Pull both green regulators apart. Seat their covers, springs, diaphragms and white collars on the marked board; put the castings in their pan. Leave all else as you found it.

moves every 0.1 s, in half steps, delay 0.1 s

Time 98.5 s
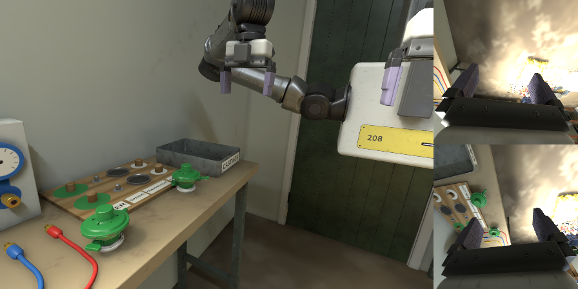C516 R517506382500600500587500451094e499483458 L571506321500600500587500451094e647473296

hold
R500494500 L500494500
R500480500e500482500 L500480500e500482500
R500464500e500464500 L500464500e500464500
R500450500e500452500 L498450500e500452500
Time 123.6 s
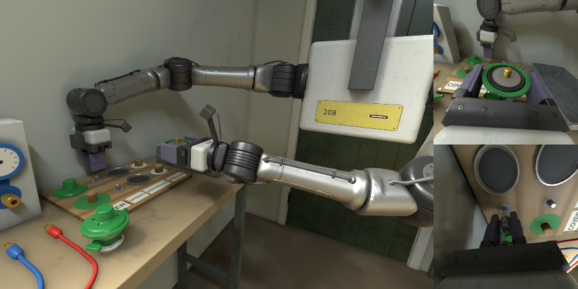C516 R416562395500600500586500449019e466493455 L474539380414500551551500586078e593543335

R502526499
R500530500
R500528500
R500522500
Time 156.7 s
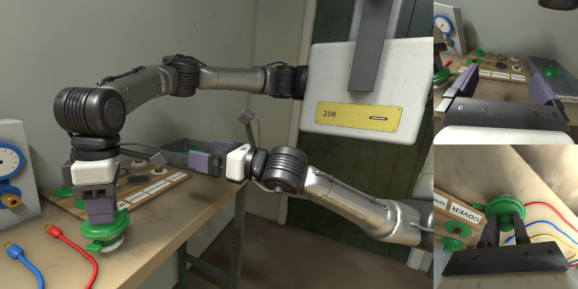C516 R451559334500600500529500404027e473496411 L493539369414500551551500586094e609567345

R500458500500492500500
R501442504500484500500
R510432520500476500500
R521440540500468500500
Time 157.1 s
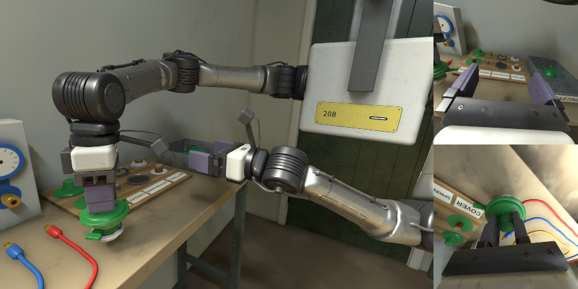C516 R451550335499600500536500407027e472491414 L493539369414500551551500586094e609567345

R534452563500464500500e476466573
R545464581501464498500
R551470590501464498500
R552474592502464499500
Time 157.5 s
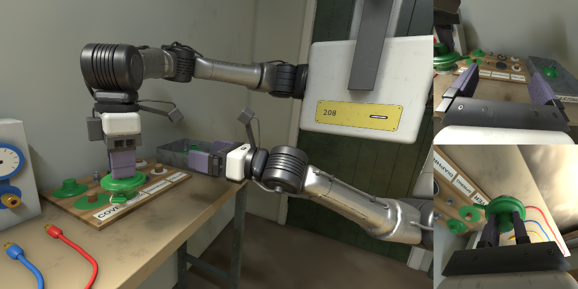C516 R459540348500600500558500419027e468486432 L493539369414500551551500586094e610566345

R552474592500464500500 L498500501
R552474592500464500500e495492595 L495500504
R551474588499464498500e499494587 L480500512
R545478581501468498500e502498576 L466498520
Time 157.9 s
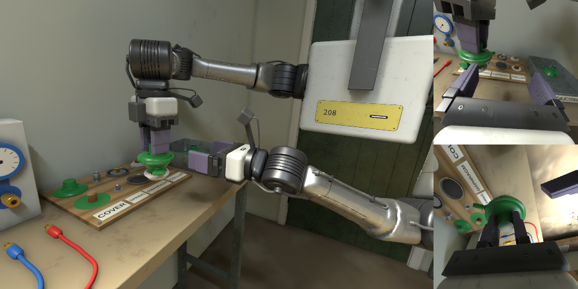C516 R470535367499600499577500436027e466485451 L492539370414500551551500586094e608566346

R533484561502476499500 L448498531
R521488538502484499500 L437500536
R509492518 L437500536
L448500531e456470514
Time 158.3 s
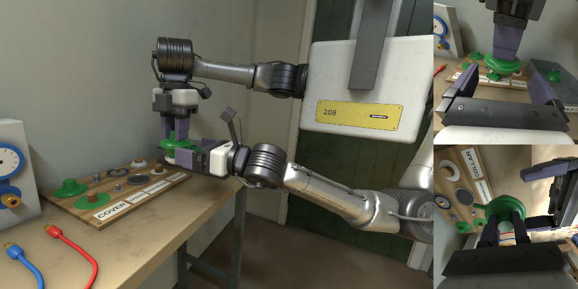C516 R476532378500600500586500449027e467485460 L481539376414500551551500586094e598561352

L464500520e470474498
L480500510e483480492
hold
hold
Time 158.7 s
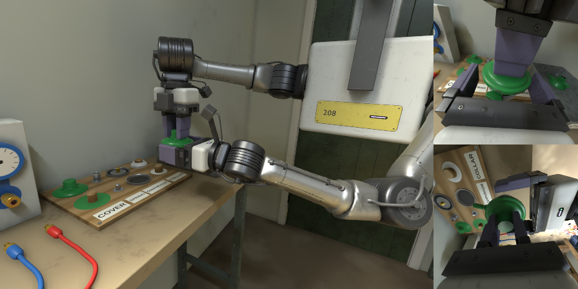C516 R476532378500600500586500449027e467485460 L475539380414500551551500586094e594557352

L498500501
L498500501500500500460
L500500500500500500460
L500500500500500500460
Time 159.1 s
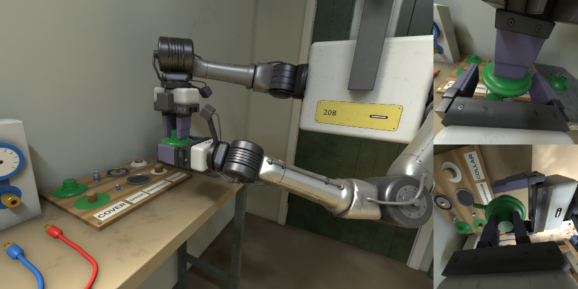C516 R476532378500600500586500449027e467485460 L474539380414500551551500586094e594557352

L500500500500500500460
L500500500500500500460
L500500500500500500490
L500500500500500500490
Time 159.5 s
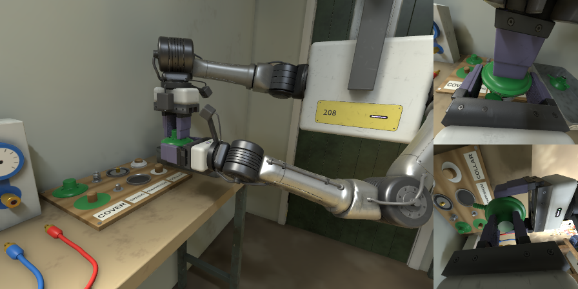C516 R476532378500600500586500449027e467485460 L475539380414500551551500586078e594557352

L500500500500500500490
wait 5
R500494500
R500488500
R500478500
R499466498
R499452498 L499508498
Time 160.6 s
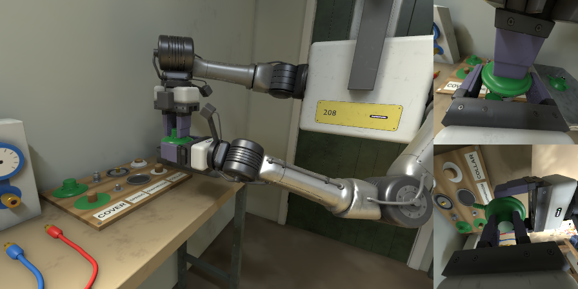C516 R476530379500600500586500449027e467484460 L475538380414500551551500586078e594557352

R496452499
R478456496
R458464491
R434484485
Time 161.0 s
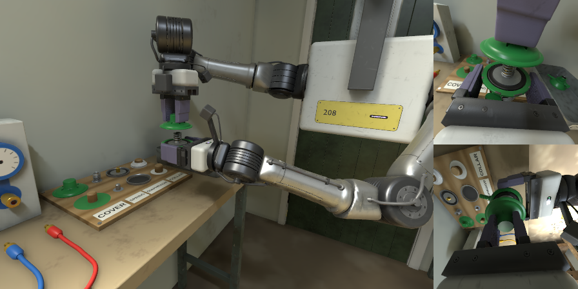C516 R473521378500600500586500449027e467482459 L475539380414500551551500586078e594557352

R416508481e499496482
R412536481
R414554482499500502500
R419572483
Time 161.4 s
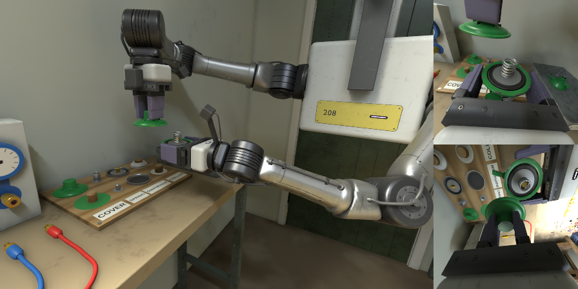C516 R457523374501600500586499449027e467483454 L474539380414500551551500586078e594557352

R421578482
R422580482
R422580482
R425580483e500524454
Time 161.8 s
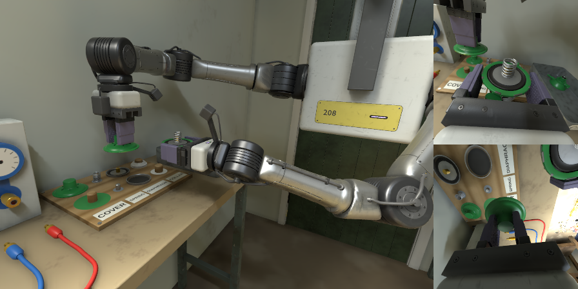C516 R441539370501600500586499449027e466489447 L474539380414500551551500586078e594557352

R430578486
R447568488
R465558493
R482540496
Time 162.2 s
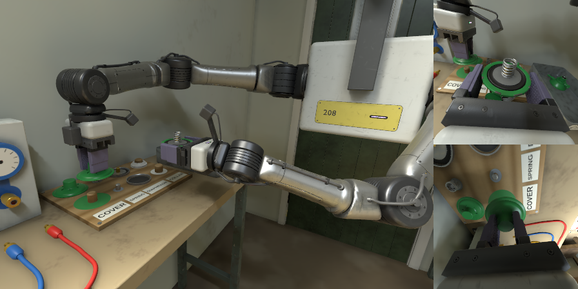C516 R428554368501600500586499449027e466494438 L474539380414500551551500586078e594557352

R494526500
hold
R499504498
hold
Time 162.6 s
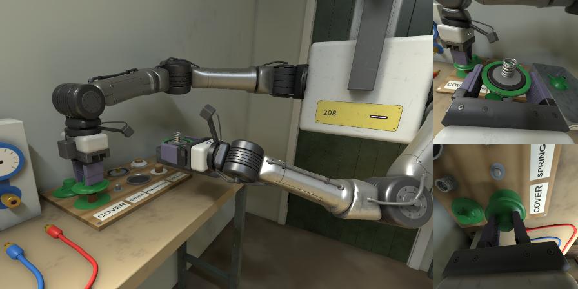C516 R427558367500600500586500449027e466496437 L475539380414500551551500586078e594557352

R500500500
hold
hold
R500504500
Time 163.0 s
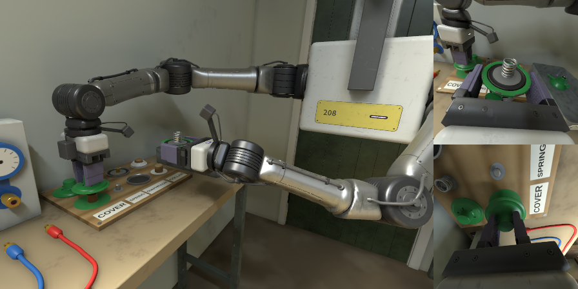C516 R427558367500600500586500449027e466496437 L475539380414500551551500586078e594557352

R499512498
R499522498
R500528500
R500530500
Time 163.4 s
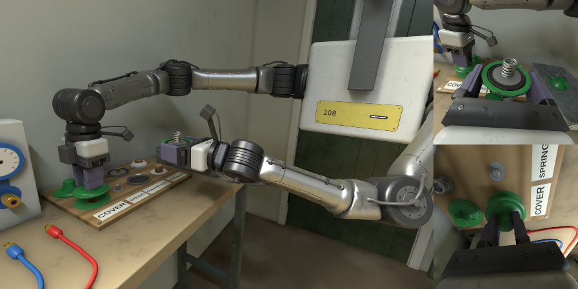C516 R427562367500600500586500449027e466498437 L475539380414500551551500586078e594557352

R500530500
R499522498
R500516500500500500511
R500508500
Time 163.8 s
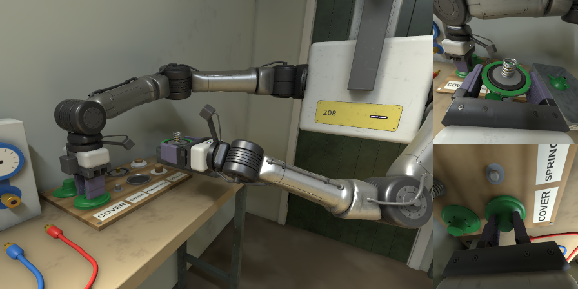C516 R427567367500600500586500449027e467500436 L474539380414500551551500586078e594557352

hold
hold
hold
hold
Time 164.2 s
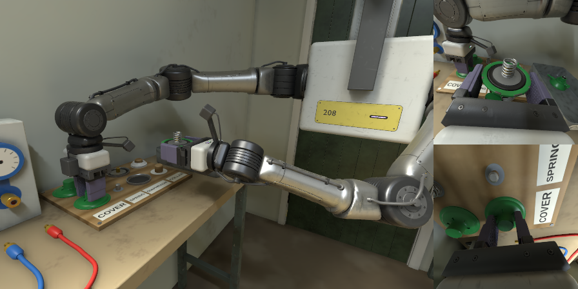C516 R427567367500600500586500449038e467500436 L475539380414500551551500586078e594557352

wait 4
R500502500
hold
hold
hold
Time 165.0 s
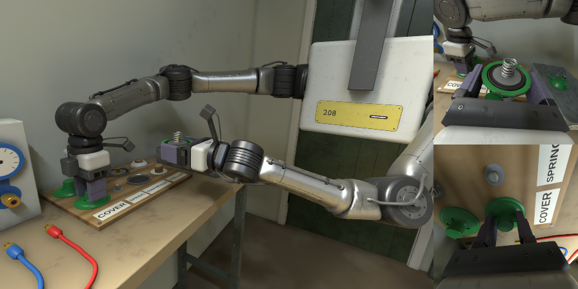C516 R427568367500600500586500449038e467501436 L475539380414500551551500586078e594557352

R498492501
R500480500
R504460501e496476507
R513444503500500500497
R529430509
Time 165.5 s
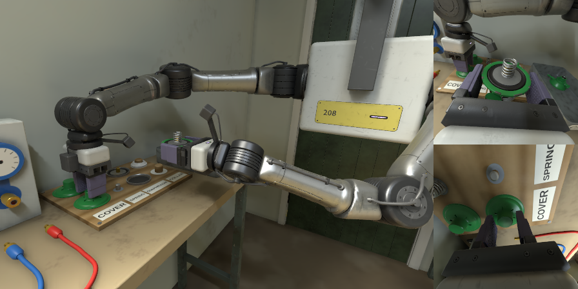C516 R428562367500600500586500449038e466497438 L475539380414500551551500586078e594558351

R547424512
R564424516
R575424517
R579424518e501466543
